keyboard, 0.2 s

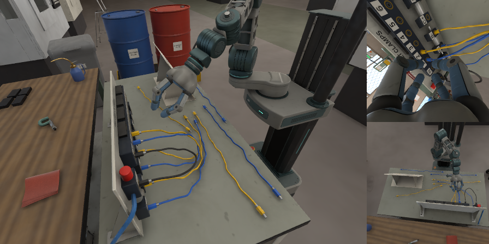R -97 351 488, -66 65 -37, 55 9 -83, 34, tips 0 -26 158, 26 0 158, 0 26 158, -26 0 158. Base. Camera 632, -4 65 76, 100 6 0

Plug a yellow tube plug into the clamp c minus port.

> d12 f7 w17 k11 e8 l7
